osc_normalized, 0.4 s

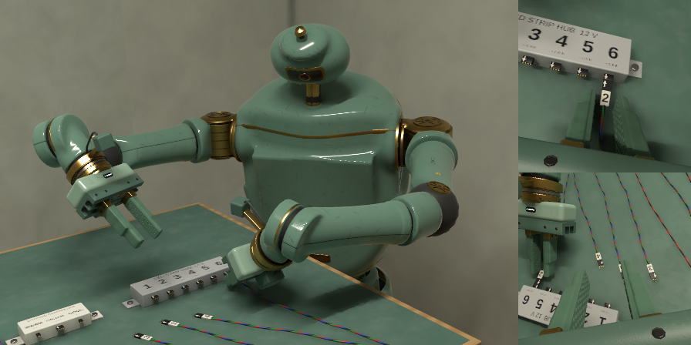R 714 -146 133, 16 75 -65, 98 -20 1, 34. L 605 -37 20, -45 -61 -65, -81 59 0, 20. Camera 1483 314 483, -91 -32 -28, -32 95 -3

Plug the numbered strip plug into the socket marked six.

[-0.001, -0.002, 0.000, 0.000, 0.000, 0.000, 0.39, -0.006, -0.010, 0.129, 0.000, 0.000, 0.000, 0.64]
